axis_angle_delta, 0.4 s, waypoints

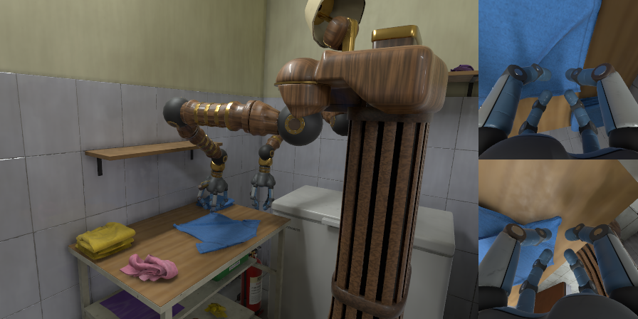R 476 -233 99, 1 10 -99, -98 20 1, 40, tips 0 -30 179, 30 0 178, 0 29 179, -29 0 178. L 679 -73 90, 21 -6 -98, 70 71 11, 42, tips 0 31 179, 30 0 179, 0 -31 179, -30 0 179. Base. Camera -243 993 592, 57 -80 -17, -81 -58 3

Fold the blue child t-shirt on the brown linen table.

right position: 0.1 0.0 0.0; rotation: 0.12 0.99 -0.03 0.4; gripper: 4.0; thumb: 0.0 0.0 0.0; index: 0.0 0.0 0.0; middle: 0.0 0.0 0.0; ring: -0.1 0.0 0.0
left position: 0.1 0.0 0.0; rotation: -0.14 0.99 0.10 0.2; gripper: 4.2; thumb: 0.0 0.0 0.0; index: 0.0 0.0 0.0; middle: 0.0 0.0 0.0; ring: -0.1 0.0 0.0
base: 3.3 0.0 0.0
